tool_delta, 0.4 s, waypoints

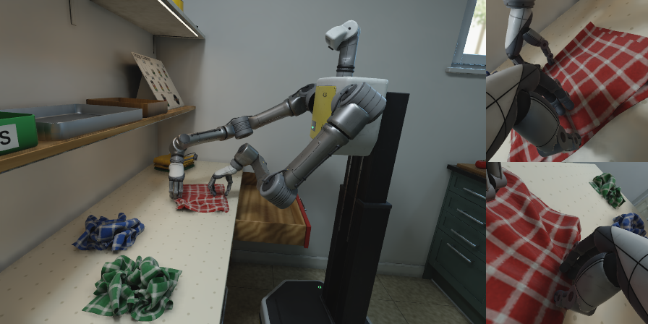R -268 496 1171, -4 100 -1, 16 0 -99, 28, tips 15 31 134, 25 76 135, 7 73 135, -11 69 131. L -74 484 1203, -2 100 -1, 100 2 5, 37, tips 14 -24 134, 25 -77 136, 6 -78 135, -11 -79 131. Base. Camera 1313, 2 26 97, 100 -7 0

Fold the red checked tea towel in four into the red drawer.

R500500503500500500501t500500500i500499500m500500500r500499500 L500500515500500500499t500500499i500500500m500500500r500501500 B500500500
